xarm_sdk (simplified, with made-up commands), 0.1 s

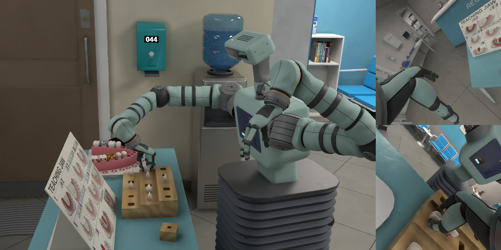R 476 -128 67, 0 1 -100, -99 17 0, 9, tips 13 23 104, 13 53 105, 5 37 59. L 318 449 360, 0 -1 -100, -86 -50 0, 81, tips 13 10 103, 18 -89 104, 3 -90 105. Base. Camera 770 1309 736, -29 -90 -32, -96 29 3
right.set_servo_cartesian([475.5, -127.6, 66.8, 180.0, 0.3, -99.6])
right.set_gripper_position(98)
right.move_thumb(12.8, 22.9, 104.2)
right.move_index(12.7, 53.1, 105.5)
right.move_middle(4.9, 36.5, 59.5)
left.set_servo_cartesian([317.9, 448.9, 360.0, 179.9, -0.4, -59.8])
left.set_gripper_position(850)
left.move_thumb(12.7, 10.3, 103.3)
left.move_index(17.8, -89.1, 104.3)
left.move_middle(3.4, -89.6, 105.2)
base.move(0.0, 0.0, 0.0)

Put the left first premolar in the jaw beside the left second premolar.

right.set_servo_cartesian([476.0, -127.8, 66.7, 180.0, 0.3, -99.6])
right.set_gripper_position(0)
right.move_thumb(13.7, 36.7, 100.3)
right.move_index(15.0, 38.2, 100.6)
right.move_middle(4.9, 36.5, 55.9)
left.set_servo_cartesian([318.0, 448.9, 360.0, 180.0, -0.4, -59.8])
